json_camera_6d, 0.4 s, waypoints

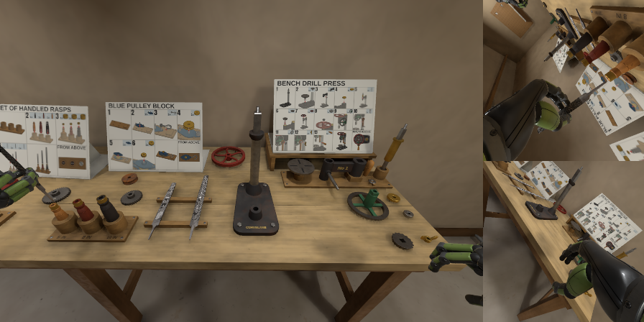R 415 234 365, -13 68 73, -50 -68 54, 48, tips 15 16 124, 24 78 125, 6 79 125, -10 41 65, -21 39 60. L -539 35 466, 0 -59 81, -100 -3 -1, 13, tips 15 -32 124, 24 -61 125, 5 -59 125, -10 -43 56, -22 -42 51. Base. Camera 517, 0 -82 -57
{"right": {"position": [0.415, 0.234, 0.365], "rotation": [-0.859, 0.291, -0.421, -0.496, -0.678, 0.543], "gripper": 0.048, "thumb": [0.015, 0.016, 0.124], "index": [0.024, 0.078, 0.125], "middle": [0.006, 0.079, 0.125], "ring": [-0.010, 0.041, 0.065], "little": [-0.021, 0.039, 0.060]}, "left": {"position": [-0.539, 0.035, 0.466], "rotation": [-0.031, 0.805, 0.593, -1.000, -0.028, -0.015], "gripper": 0.013, "thumb": [0.015, -0.032, 0.124], "index": [0.024, -0.061, 0.125], "middle": [0.005, -0.059, 0.125], "ring": [-0.010, -0.043, 0.056], "little": [-0.022, -0.042, 0.051]}, "base": [0.000, 0.000, 0.000]}

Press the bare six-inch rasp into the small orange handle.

{"right": {"position": [0.416, 0.234, 0.365], "rotation": [-0.858, 0.297, -0.418, -0.498, -0.677, 0.542], "gripper": 0.048, "thumb": [0.015, 0.016, 0.124], "index": [0.024, 0.078, 0.125], "middle": [0.006, 0.079, 0.125], "ring": [-0.010, 0.041, 0.065], "little": [-0.021, 0.039, 0.059]}, "left": {"position": [-0.539, 0.043, 0.462], "rotation": [-0.031, 0.805, 0.592, -0.999, -0.028, -0.014], "gripper": 0.000, "thumb": [0.016, -0.046, 0.120], "index": [0.023, -0.056, 0.123], "middle": [0.005, -0.051, 0.122], "ring": [-0.010, -0.042, 0.056], "little": [-0.022, -0.042, 0.051]}, "base": [0.000, 0.000, 0.000]}
